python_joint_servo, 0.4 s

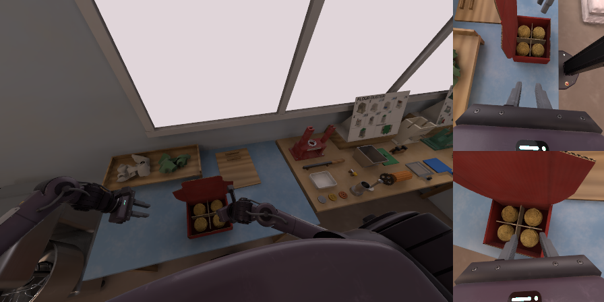R joints -9 36 -42 113 -15 -52 60, 361 -73 145, 40 26 -88, 19 -96 -20, 46. L joints 36 62 -52 94 -70 5 15, 422 242 224, -4 -50 -87, -100 9 0, 28. Torso joints 936. Base. Head -16 50. Camera 128 -20 862, 62 -18 -77, -27 -96 0
right.servo_j([-0.158, 0.633, -0.727, 1.976, -0.255, -0.911, 1.051])
right.gripper.move(0.046)
left.servo_j([0.620, 1.078, -0.915, 1.636, -1.220, 0.092, 0.261])
left.gripper.move(0.028)
torso.move(0.936)
base.move(0.000, 0.000, 0.000)
head.move(-0.279, 0.874)

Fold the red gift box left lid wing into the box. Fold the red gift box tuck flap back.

right.servo_j([-0.204, 0.827, -0.603, 2.104, -0.409, -0.651, 1.023])
right.gripper.move(0.039)
left.servo_j([0.644, 1.038, -0.921, 1.619, -1.235, 0.071, 0.277])
